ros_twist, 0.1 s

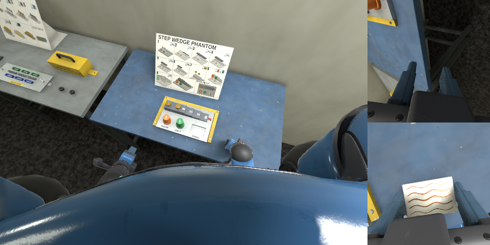R 264 -293 63, 34 -28 -90, -63 -78 1, 79. L 272 215 127, 61 0 -79, -64 59 -49, 40. Base. Head -7 66. Camera 89 -7 821, 41 -5 -91, -12 -99 0

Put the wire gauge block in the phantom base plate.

right_twist: {linear: {x: 0.036, y: 0.045, z: 0.007}, angular: {x: 0.00, y: 0.01, z: 0.08}}
right_gripper: {position: 0.070}
left_twist: {linear: {x: 0.000, y: 0.000, z: 0.000}, angular: {x: 0.00, y: 0.00, z: 0.00}}
left_gripper: {position: 0.040}
cmd_vel: {linear: {x: 0.000, y: 0.000}, angular: {z: 0.00}}
head: {pan: 0.00, tilt: 0.00}
